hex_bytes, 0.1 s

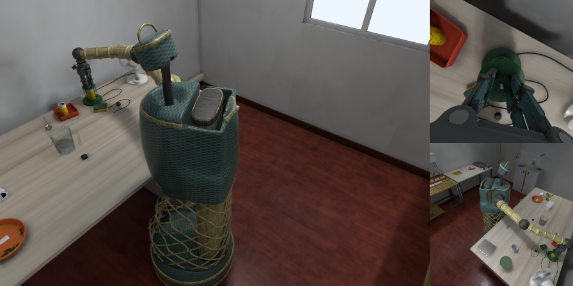R -918 1204 2051, 0 100 0, 49 0 87, 31. Base. Camera 1350, 0 65 76, 100 0 0

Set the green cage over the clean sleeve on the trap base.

800800800800800800840800800800
